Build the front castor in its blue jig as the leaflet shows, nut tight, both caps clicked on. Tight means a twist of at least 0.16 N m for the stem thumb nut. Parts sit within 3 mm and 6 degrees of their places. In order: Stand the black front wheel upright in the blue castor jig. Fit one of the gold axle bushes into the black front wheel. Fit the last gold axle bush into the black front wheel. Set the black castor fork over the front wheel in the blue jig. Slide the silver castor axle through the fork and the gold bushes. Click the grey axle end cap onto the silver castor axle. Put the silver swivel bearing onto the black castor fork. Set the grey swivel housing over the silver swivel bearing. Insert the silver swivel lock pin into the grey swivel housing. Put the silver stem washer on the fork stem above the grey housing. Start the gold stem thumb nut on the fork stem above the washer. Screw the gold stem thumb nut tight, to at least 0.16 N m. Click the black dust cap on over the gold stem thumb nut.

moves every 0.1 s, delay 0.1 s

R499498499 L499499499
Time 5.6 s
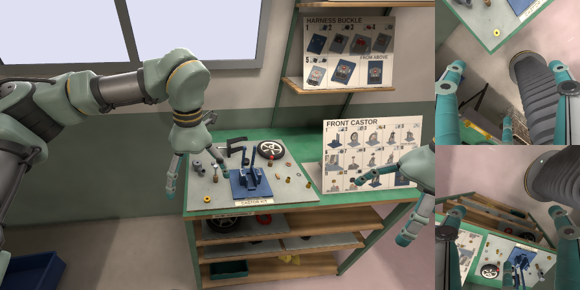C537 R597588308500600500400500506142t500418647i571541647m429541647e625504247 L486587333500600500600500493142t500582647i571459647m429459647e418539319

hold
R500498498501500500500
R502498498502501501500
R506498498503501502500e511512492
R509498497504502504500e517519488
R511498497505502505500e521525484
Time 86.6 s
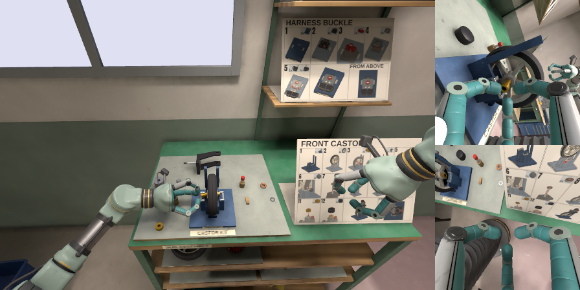C537 R584599324474592530591534474025t500479633i518510632m482510632e642561254 L485632351595520523518402511022t500519632i517490633m483490633e399627274

L501501492528512512500
L501502492528512512500
L501502492526511511500
L501501493522509510500
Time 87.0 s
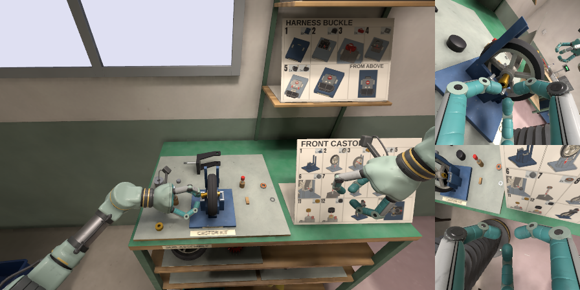C537 R584599324474592530591534474025t500479633i518510632m482510632e642561254 L486633348595526518530406481022t500519632i517491633m483490633e397625275

L500500495515506507500
hold
hold
hold
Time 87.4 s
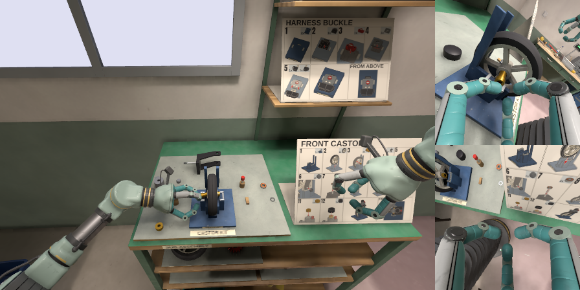C537 R584599324474592530591534474025t500479633i518510632m482510632e642561254 L486634347594530516534413464022t500519632i517491633m483490633e396624276

hold
L500499499
L502499499
L504500500500501500500
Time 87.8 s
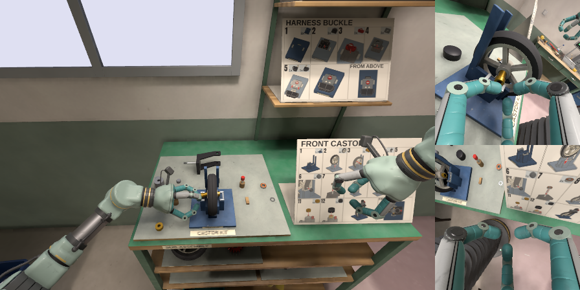C537 R584599324474592530591534474025t500479633i518510632m482510632e642561254 L486634347594531516534413464022t500519632i517491633m483490633e396624276

L506500501
L506499502
L506498502
L506497502
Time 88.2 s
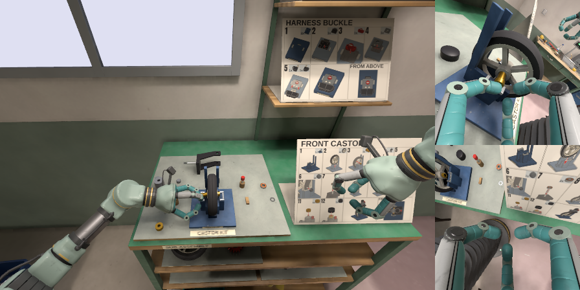C537 R584599324474592530591534474025t500479633i518510632m482510632e642561254 L488634348594531515534413463022t500519632i517491633m483490633e398624278

L507498501
L507498501
L508498500
L507498500
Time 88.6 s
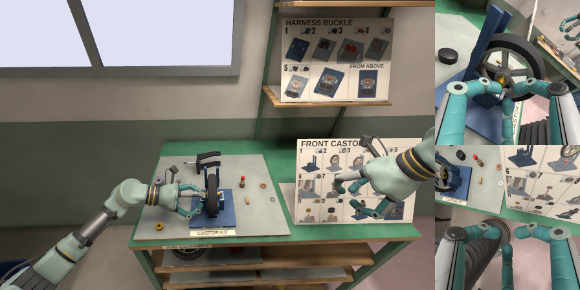C537 R584599324474592530591534474025t500479633i518510632m482510632e642561254 L490634348594531516534413463022t500519632i517491633m483490633e399624279

hold
hold
hold
L492494498t500505501i504497501m496498500
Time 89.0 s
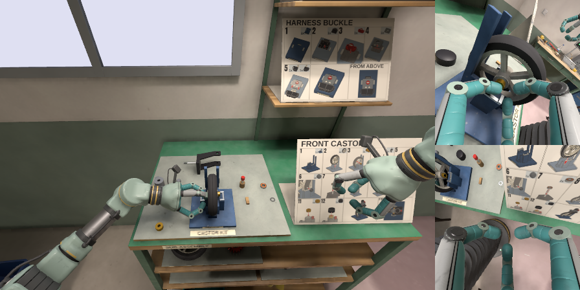C537 R584599324474592530591534474025t500479633i518510632m482510632e642561254 L491634349594531516534413463022t500519632i516491632m483490633e400624279

L483489498t500513501i513492501m489494500
L475478501499500502500t500515505i522487510m482490509
L473467507497499505500t500521513i519489512m482489512
L479458519494498510500t500519512i513493510m486492510
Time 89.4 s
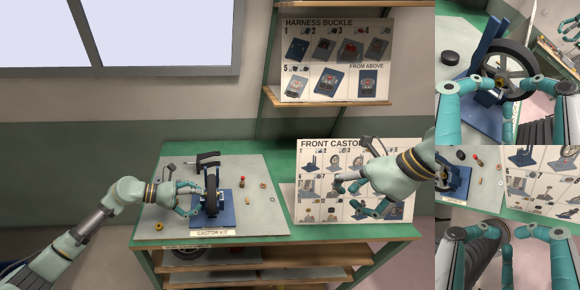C537 R584599324474592530591534474025t500479633i518510632m482510632e642561254 L486629349593532515536414464060t500536639i535480641m467481641e395621280

L487455528491498515500i509495506m489493506
L494458531490498516500m493496503
L497465529491497514500i503498501
L498476519493498510500t500502500
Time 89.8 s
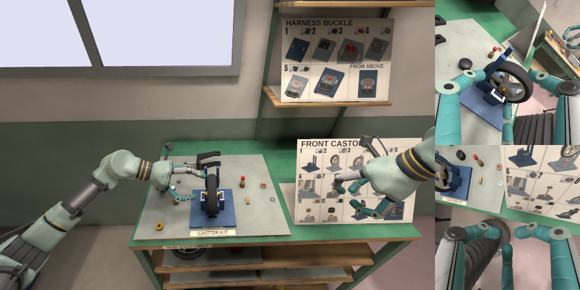C537 R584599324474592530591534474025t500479633i518510632m482510632e642561254 L483617358587547513549417473083t500549646i544475647m457475647e394607292

hold
L499493503
hold
hold
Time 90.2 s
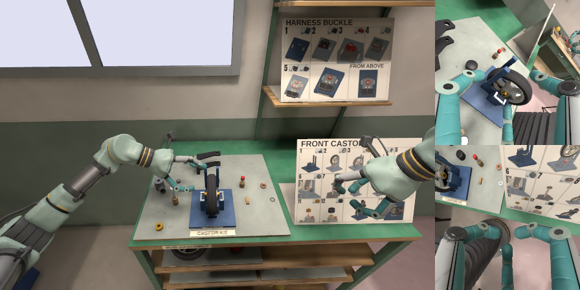C537 R584599324474592530591534474025t500479633i518510632m482510632e642561254 L482614360585552513553419477085t500550647i544475647m456475647e395603296

hold
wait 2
B503500500
B513501500
B526503501
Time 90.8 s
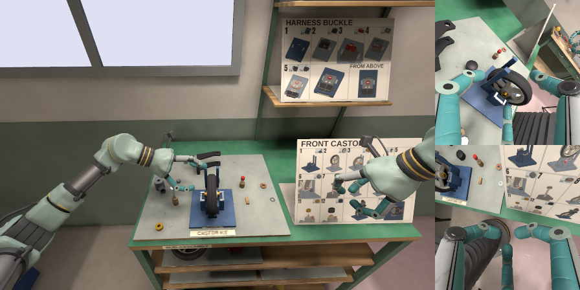C536 R584599325474592530591534474025t500479633i518510632m482510632e642561256 L482614361585552513553419476085t500550647i544475647m456475647e395603298

B536504501
B539504502
B536504501
B527503501
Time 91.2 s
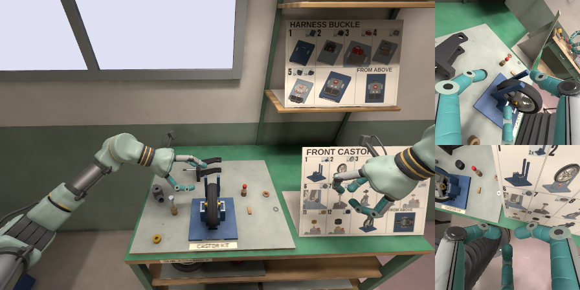C537 R584600325474592529591534474025t500479633i518510632m482510632e642561256 L482615361585552512553419477085t500550647i544475647m456475647e395603298

B514502500
hold
hold
hold
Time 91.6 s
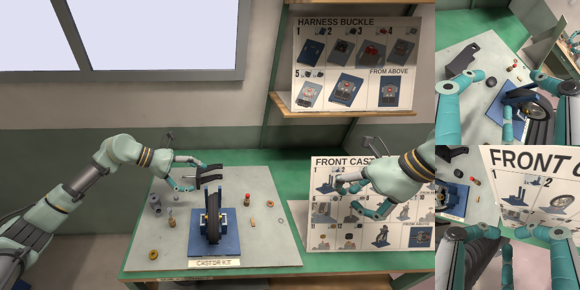C537 R584599323474592530591534474025t500479633i518510632m482510632e643561252 L482614359585552512553419476085t500550647i544475646m456475647e394603294

hold
hold
hold
hold
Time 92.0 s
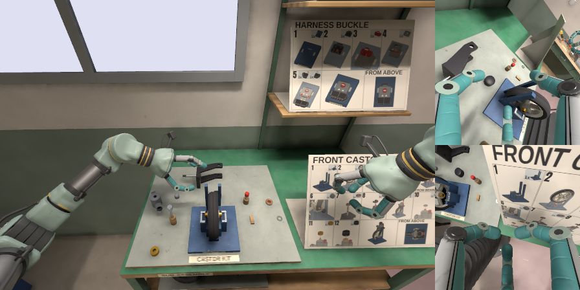C537 R584599325474592529591534474025t500479633i518510632m482510632e642561254 L482614361585552512553419477085t500550647i544475646m456475647e395603296

hold
hold
hold
hold
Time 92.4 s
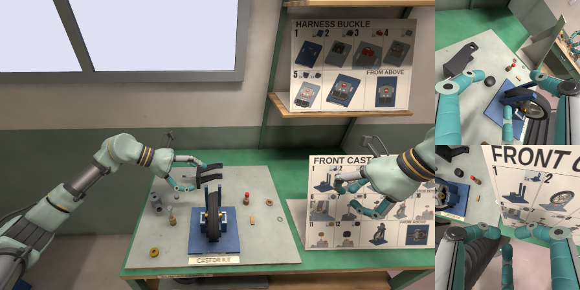C537 R584599324474592530591534474025t500479633i518510632m482510632e642561254 L482614360585552513553419476085t500550647i544475646m456475647e395603297

hold
hold
L500504509497499505500
L500510519493499510500
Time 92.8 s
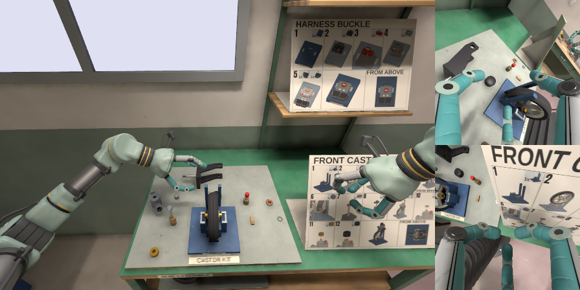C537 R584599324474592529591534474025t500479633i518510632m482510632e642561254 L482614360585552512553419477085t500550647i544475646m456475647e395603297

L501517532489498516500
L501522541486497520500
L501524545486496522500
L500523544486496522500
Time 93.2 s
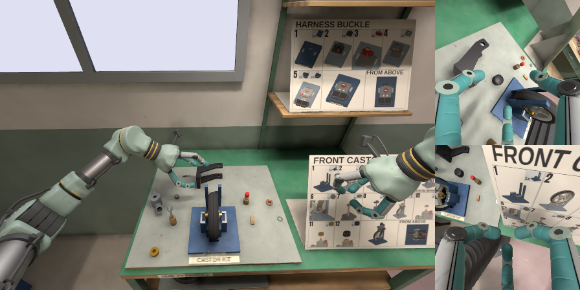C537 R584599324474592530591534474025t500479633i518510632m482510632e642561254 L483620370575565507566426487085t500550647i544475646m456475647e405594308

L500519538488496520500
L499514530491497516500
L499508519495497511500
hold
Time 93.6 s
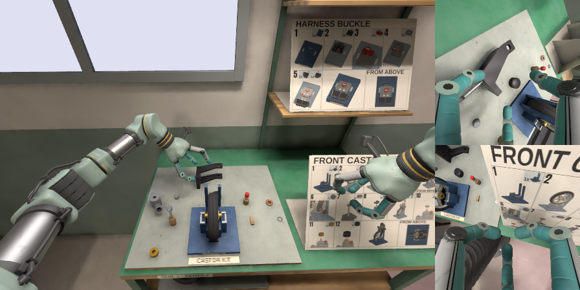C537 R584599324474592530591534474025t500479633i518510632m482510632e642561253 L482627382561580500580439498085t500550647i544475646m456475647e418584318

L498501503499499503500
hold
hold
hold
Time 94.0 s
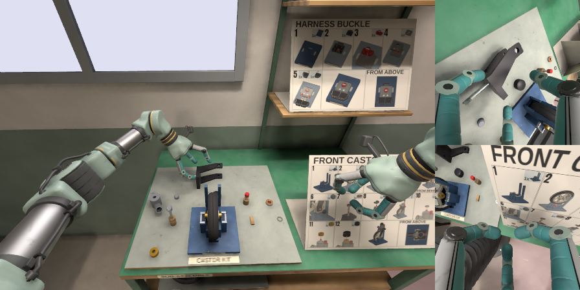C537 R584599324474592530591534474025t500479633i518510632m482510632e642561253 L482628383558582499582442500085t500550647i544475646m456475647e420583319

hold
L506507498500499500500
L511515497
L511521497
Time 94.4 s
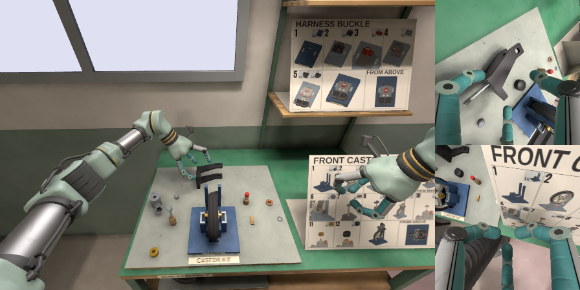C537 R584599324474592530591534474025t500479633i518510632m482510632e642561254 L484630383557582500582443500085t500550647i544475646m456475647e421584319

L507522498500499500500
L503522498
L500520498
L499515498
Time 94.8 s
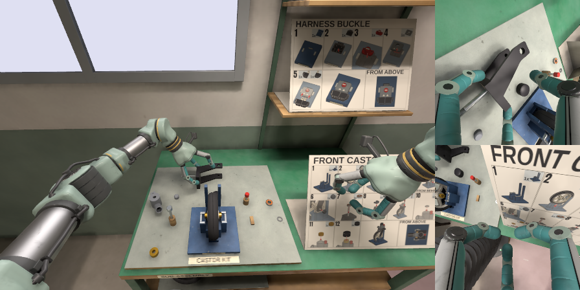C537 R584599324474592530590534474025t500479633i518510632m482510632e642561253 L485637383557582500582443501085t500550647i544475646m456475647e423588318

hold
hold
hold
hold
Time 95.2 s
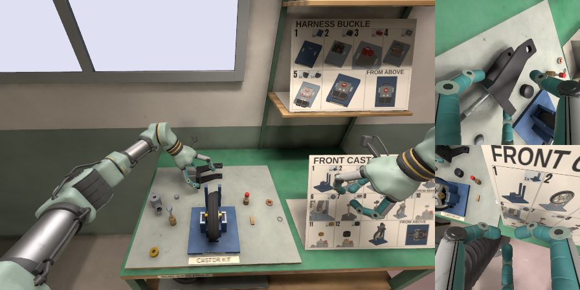C537 R584599324474592530591534474025t500479633i518510632m482510632e642561253 L485639383557582500582443501085t500550647i544475646m456475647e424589318

Lt500496500i496502500m503502500
Lt500489494i490506494m510506494
Lt500488492i490506493m510506493
Lt500491493i493504495m507504495
Lt500498502i494503502m505502502
Lt500496504i489505502m511505502
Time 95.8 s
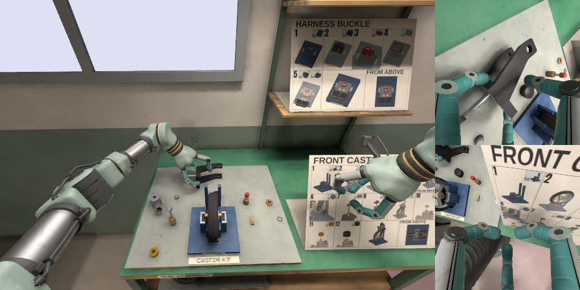C537 R584599324474592530591534474025t500479633i518510632m482510632e642561253 L485640383557582500582443501065t500537639i537480641m463480642e424589318

Lt500492502i483509499m517508499
Lm517508497
hold
hold
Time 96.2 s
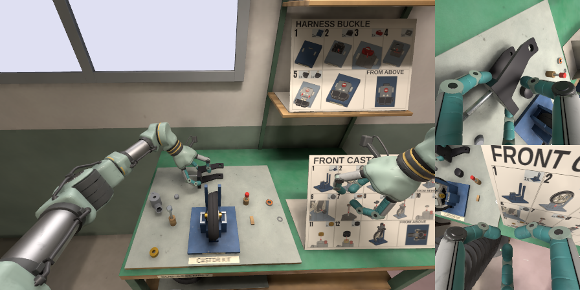C537 R584599324474592530591534474025t500479633i518510632m482510632e642561253 L486639383557582500582443501057t500530642i536485645m464484645e424589318

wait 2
L499497498
L499491498
L499483498
L499470498500499500500
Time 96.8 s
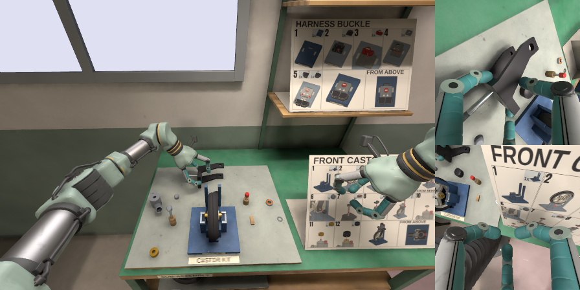C537 R584599324474592530591534474025t500479633i518510632m482510632e642561253 L486639383557582500582443501056t500530642i536485645m464485645e423588318

L500460496497496499500
L503452491490488498500
L508448484481478497500e494486502
L511449478473470496500
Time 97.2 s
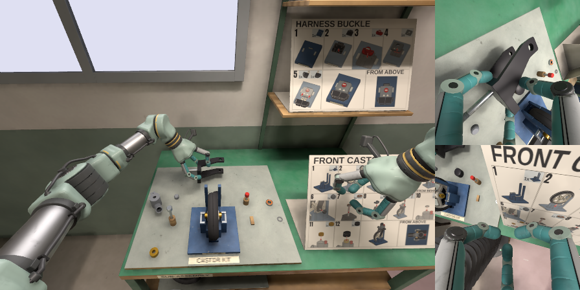C537 R584599324474592530591534474025t500479633i518510632m482510632e642561253 L486627382558581500581442509056t500530642i536485645m464485645e420583319

L513451475469465496500
L513454474467462496500
L514454474466461496500
L514455473466461495500
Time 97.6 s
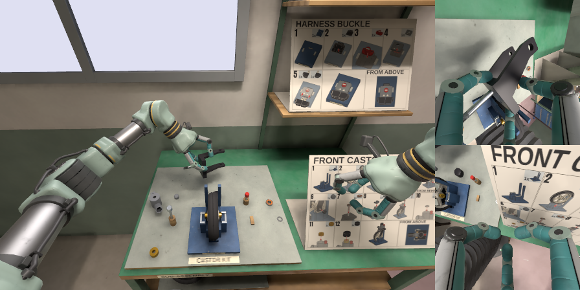C537 R584599324474592530590534474025t500479633i518510632m482510632e642561253 L491613375562578496567449554056t500530642i537485645m464485645e417582318

L514455473466461495500
L514455473466461495500
L514455473466461495500e503505500
L514456473465461495500
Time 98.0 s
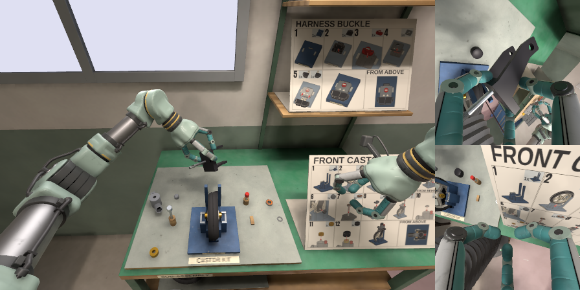C537 R584599324474592530590534474025t500479633i518510632m482510632e642561253 L495599367567574496535473590056t500529642i537485645m464485645e416582317

L514458471465462495500
L513461470465462495500
L513464468465462495500
L510471470469467496500
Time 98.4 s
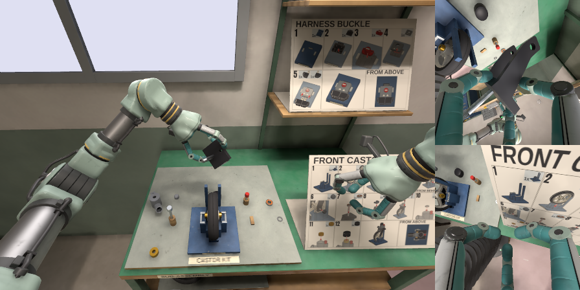C537 R584599324474592530590534474025t500479633i518510632m482510632e642561254 L500587359572569499495507600056t500529642i537485645m464485645e417585317

L506482479478478497500
hold
L500496495
hold
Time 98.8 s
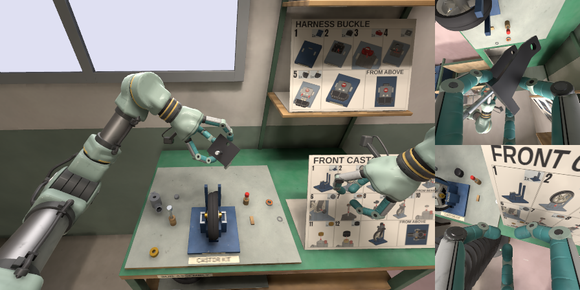C537 R584599324474592530591534474025t500479633i518510632m482510632e642561254 L502581353574567500472530591056t500529642i537486645m464485645e418586317

hold
hold
hold
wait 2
L501495490492492499500
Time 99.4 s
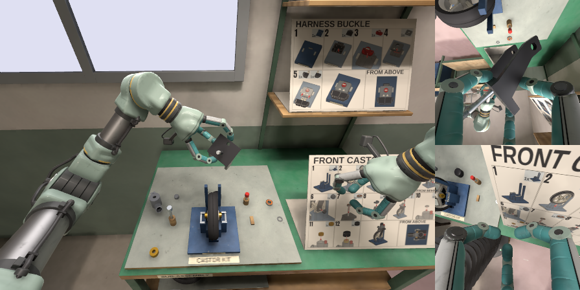C537 R584599324474592530591534474025t500479633i518510632m482510632e642561254 L503581353574567500472531591056t500529642i537486645m464485645e418586317

L502492481484485498500
L503493470474477496500
L500498464468472495500
L493506467464469494500
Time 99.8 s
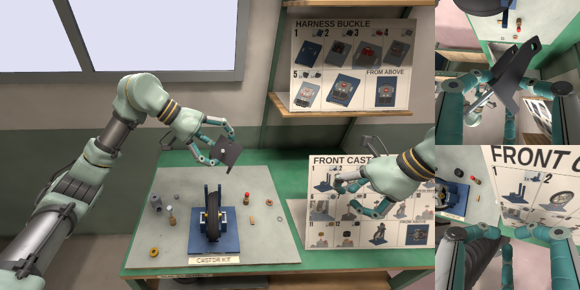C537 R584599324474592530590534474025t500479633i518510632m482510632e642561254 L503580346576565501457550575055t500529642i537486645m464486645e419591316

L485514474461468494500
L476522485460468493500e494542476
L470527493461470493500e491542473
L470527498465473494500e491537474
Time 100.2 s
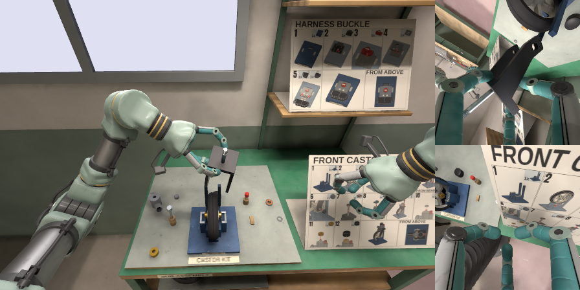C537 R583599324474592530590534474025t500479633i518510632m482510632e642561254 L498585340580560501443576532055t500529642i537486645m464486645e417603309

L473524500471478495500e492529478
L482515500481485497500
L489508500489492499500
hold
